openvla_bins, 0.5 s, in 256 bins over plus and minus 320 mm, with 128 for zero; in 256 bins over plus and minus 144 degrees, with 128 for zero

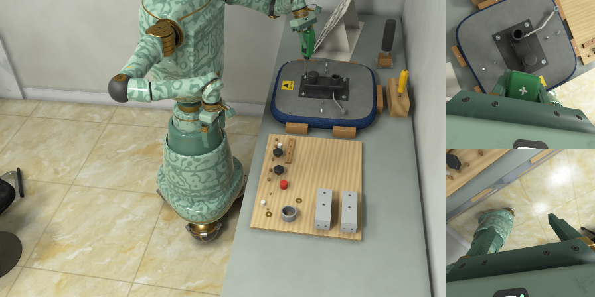R -30 -52 1827, 5 75 66, -45 61 -65, 110. L 368 -448 2184, 33 88 35, -76 46 -45, 42. Base. Camera 1367, -6 -75 -66

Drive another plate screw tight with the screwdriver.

128 128 128 128 128 128 255 128 130 130 128 128 128 3 128 128 128
